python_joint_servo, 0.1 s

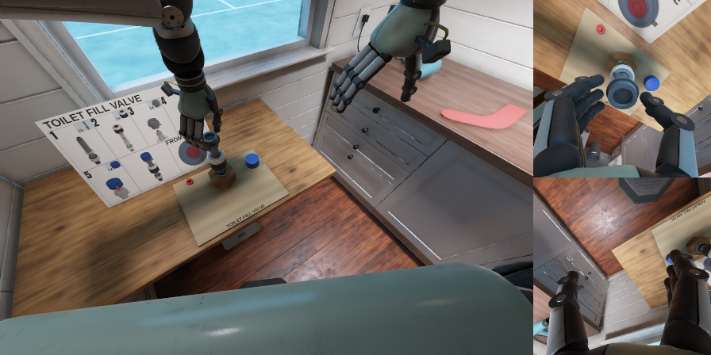R joints -19 146 41 108 -76 51 55, 462 -266 1210, 0 0 -100, 0 100 0, 126, tips 0 -75 145, 23 74 147, 0 74 147, -23 74 147. L joints 127 20 -119 97 -71 32 -51, 542 110 1067, 1 1 -100, 83 -56 0, 53, tips 0 36 145, 23 -34 146, 0 -35 147, -23 -34 146. Torso joints 721. Camera 127 -8 1436, 57 -6 -82, -11 -99 0
right.servo_j([-0.334, 2.556, 0.708, 1.878, -1.325, 0.890, 0.957])
right.gripper.move(0.126)
right.move_thumb(0.000, -0.075, 0.145)
right.move_index(0.023, 0.074, 0.147)
right.move_middle(0.000, 0.074, 0.147)
right.move_ring(-0.023, 0.074, 0.147)
left.servo_j([2.223, 0.345, -2.081, 1.689, -1.245, 0.558, -0.886])
left.gripper.move(0.053)
left.move_thumb(0.000, 0.036, 0.145)
left.move_index(0.023, -0.034, 0.146)
left.move_middle(0.000, -0.035, 0.147)
left.move_ring(-0.023, -0.034, 0.146)
torso.move(0.721)

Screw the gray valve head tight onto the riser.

left.servo_j([2.222, 0.340, -2.082, 1.685, -1.248, 0.562, -0.404])
left.gripper.move(0.054)
left.move_middle(0.000, -0.035, 0.146)
left.move_ring(-0.023, -0.035, 0.146)
